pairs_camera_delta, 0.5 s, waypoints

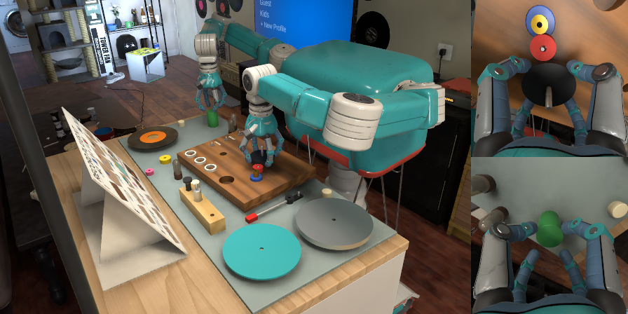R -84 -178 1345, 5 87 49, -43 -42 80, 44, tips 0 -29 123, 29 0 123, 0 29 123, -29 0 123. L 72 -3 1037, 5 87 50, -94 22 -28, 62, tips 0 37 123, 38 0 123, 0 -38 123, -37 0 123. Base. Camera 584, -6 -87 -49

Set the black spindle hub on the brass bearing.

R: grip=+1 thumb thumb_x=+0 thumb_y=+0 thumb_z=+0 index index_x=+0 index_y=+0 index_z=+0 middle middle_x=+0 middle_y=+0 middle_z=+0 ring ring_x=+0 ring_y=+0 ring_z=+0 | L: position x=+0 y=+3 z=+2 grip=+2 thumb thumb_x=+0 thumb_y=+2 thumb_z=+0 index index_x=+2 index_y=+0 index_z=+0 middle middle_x=+0 middle_y=-2 middle_z=+0 ring ring_x=-2 ring_y=+0 ring_z=+0 | base forward=+0 left=+0 turn_left=+0.0
